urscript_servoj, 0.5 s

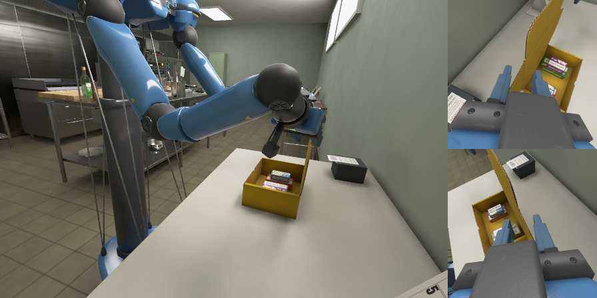R joints 14 36 81 58 -100 -65, 670 -170 265, 28 80 -54, 95 -33 0, 38. L joints 14 29 90 57 -94 -66, 661 165 263, 40 -76 -50, -91 -40 -12, 38. Torso joints 687. Base. Camera 668 -729 400, -34 88 -32, 92 38 5
servoj([0.2430, 0.6235, 1.4100, 1.0171, -1.7431, -1.1370]) # right
rq_move(151) # right
servoj([0.2423, 0.5127, 1.5726, 0.9993, -1.6390, -1.1469]) # left
rq_move(151) # left
set_torso([0.687])
set_base([0.000, 0.000, 0.0000])

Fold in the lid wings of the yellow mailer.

servoj([0.2406, 0.6237, 1.4082, 1.0095, -1.7391, -1.1349]) # right
servoj([0.2436, 0.6309, 1.3920, 1.0104, -1.7437, -1.1437]) # left
set_base([0.000, 0.000, 0.0002])
